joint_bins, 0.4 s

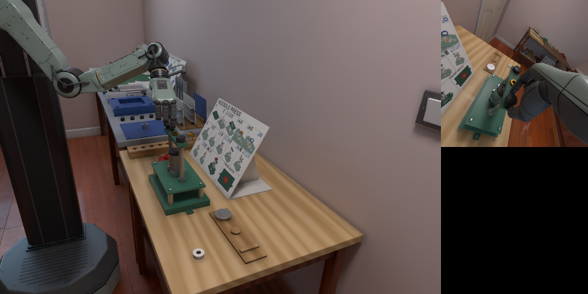R joints -71 27 88 -37 -103 66, 380 517 1012, 0 0 -100, 99 -12 0, 19, tips 12 29 149, 27 80 150, 8 53 85, -14 50 75. Torso joints 765. Base. Camera 1431 277 1397, -84 36 -40, 38 93 3

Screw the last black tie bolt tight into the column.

128 128 128 128 128 128 0 128 140 128 129 116 127 128 128 128 128 128 128 128 128 128 128
